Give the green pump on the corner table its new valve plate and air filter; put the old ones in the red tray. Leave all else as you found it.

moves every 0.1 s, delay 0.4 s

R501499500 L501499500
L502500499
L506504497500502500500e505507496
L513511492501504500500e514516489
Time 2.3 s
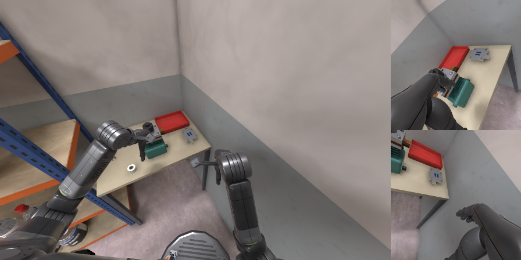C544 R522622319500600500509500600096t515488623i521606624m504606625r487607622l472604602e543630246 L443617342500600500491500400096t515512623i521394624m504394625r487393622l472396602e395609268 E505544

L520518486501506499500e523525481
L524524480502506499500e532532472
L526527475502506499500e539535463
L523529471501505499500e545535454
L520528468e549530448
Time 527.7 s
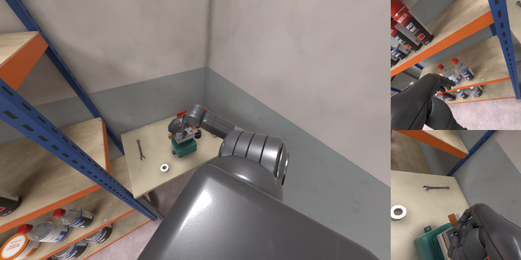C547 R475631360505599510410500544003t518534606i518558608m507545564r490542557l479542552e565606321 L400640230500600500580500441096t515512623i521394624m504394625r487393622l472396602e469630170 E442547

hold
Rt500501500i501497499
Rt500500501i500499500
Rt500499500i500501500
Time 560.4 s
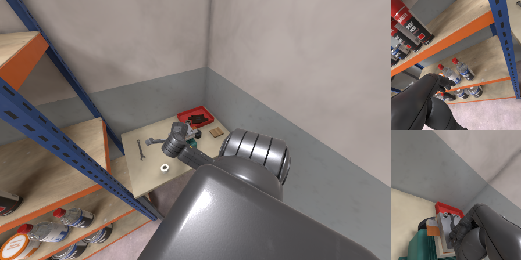C547 R477629361500593538501462593000t521544580i517550625m506544574r490540566l478539560e544627294 L400641230500600500580500441096t515512623i521394624m504394625r487393622l472396602e470630170 E442547

R502500501i500497499
Ri500499500
Ri500501500
hold
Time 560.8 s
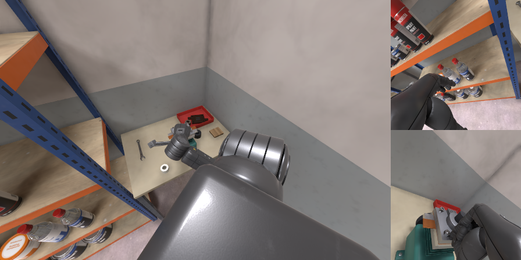C547 R479629358500593538501462593000t521544580i517548624m506544574r490540566l478539560e546627293 L400640231500600500580500441096t515512623i521394624m504394625r487393622l472396602e469630170 E442547

hold
hold
R495500492i500502501
R491500486
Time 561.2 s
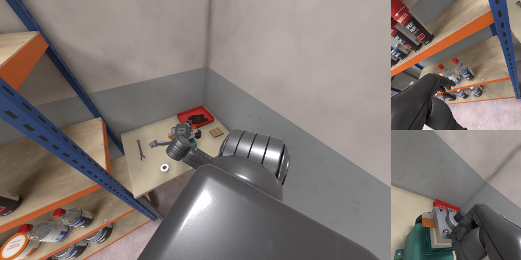C547 R480629358500593538501462593000t521544580i518546624m506544574r490540566l478539560e547627293 L400640231500600500580500441096t515512623i521394624m504394625r487393622l472396602e469630170 E442547

R482499487
R477499497
R479500508
R487500515499499500500
R498500516
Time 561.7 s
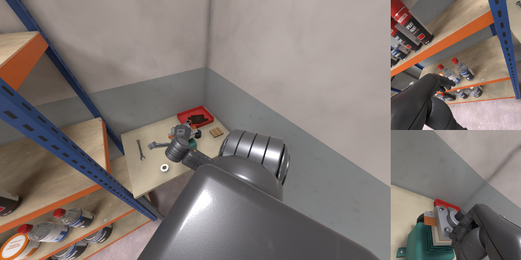C547 R478629355500593538501462593000t521544580i518547624m506544574r490540566l478539560e544628291 L400640231500600500580500441096t515512623i521394624m504394625r487393622l472396602e469630170 E442547

R506499512
R511500508e512496505
R511499506
R512500502
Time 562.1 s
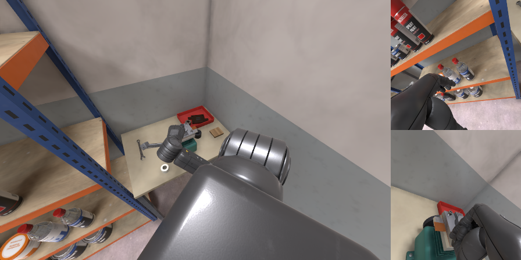C547 R472629358500593537500463593000t521544580i518547624m506544574r490540566l478539560e539628294 L400641231500600500580500441096t515512623i521394624m504394625r487393622l472396602e469630170 E442547

R512500496i499499500
R509501491
R505500487i500496499
R500500484i500497499
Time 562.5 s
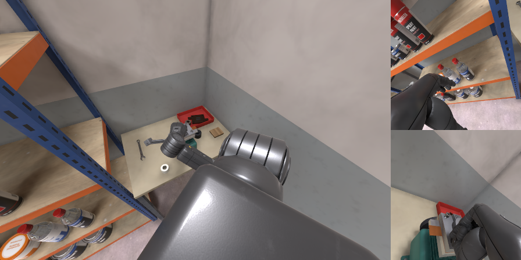C547 R475629361499593537500463593000t521544580i518549625m506544574r490540566l478539560e543627295 L400641231500600500580500441096t515512623i521394624m504394625r487393622l472396602e469630170 E442547

R496499483i500496499
R486500489i500496499
R478500498i500499500
R479500509i500501500
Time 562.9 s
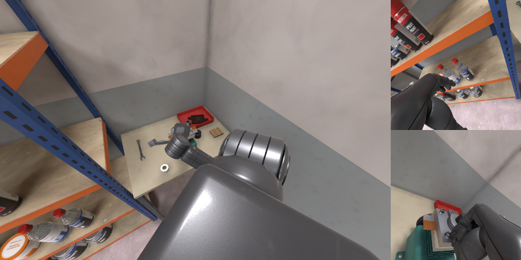C547 R479629358500593537500463593000t521544580i517551626m506544574r490540566l478539560e546627292 L400640230500600500580500441096t515512623i521394624m504394625r487393622l472396602e469630170 E442547

R487499515e487500513
R498499515e499498512
R506499512i500499500
R511500509
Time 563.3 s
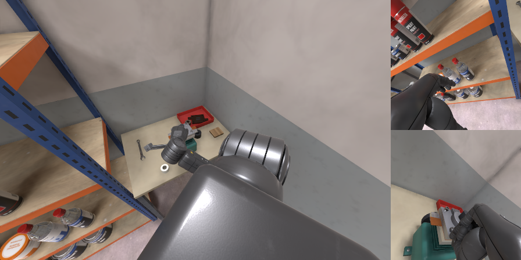C547 R473629355500593537500463593000t521544580i517546624m506544574r490540566l478539560e540629292 L400641231500600500580500441096t515512623i521394624m504394625r487393622l472396602e469630171 E442547

R511500506i500499500
R512500502i500501500
R512500496
R510501491
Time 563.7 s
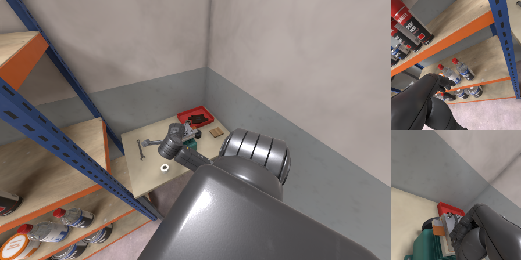C547 R473629360500593537500463593000t521544580i517548624m506544574r490540566l478539560e541628295 L400641230500600500580500441096t515512623i521394624m504394625r487393622l472396602e469630170 E442547

R505501487i500498499
R500502483
R495501483
R486500489i500500501
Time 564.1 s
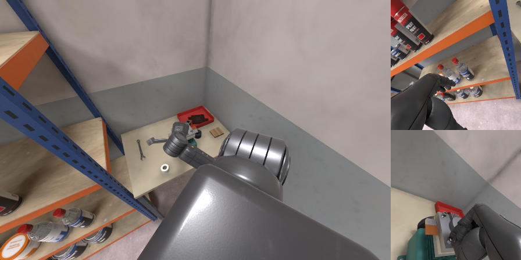C547 R478628360499593537500463593000t521544580i517549625m506544574r490540566l478539560e545627294 L400641230500600500580500441096t515512623i521394624m504394625r487393622l472396602e469630170 E442547

R478499498
R479499508i500502501e480503511
R488500515e488500514
R499500515i500500501
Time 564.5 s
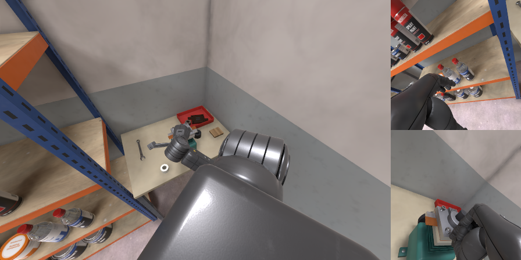C547 R478629355500593537500463593000t521544580i518546624m506544574r490540566l478539560e544628290 L400640231500600500580500441096t515512623i521394624m504394625r487393622l472396602e469630171 E442547

R506499512i499500500
R510499509
R511499506i500501500
R512500502
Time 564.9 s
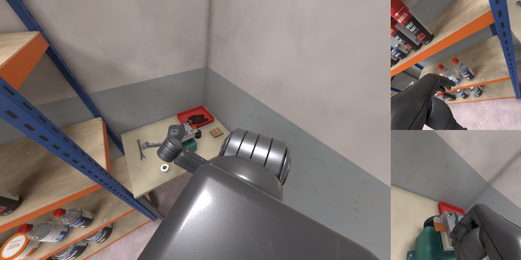C547 R472629358500593537500463593000t521544580i518548625m506544574r490540566l478539560e539628294 L400640231500600500580500441096t515512623i521394624m504394625r487393622l472396602e469630170 E442547

R512501496
R509502491i499502501
R506502489
R504502492
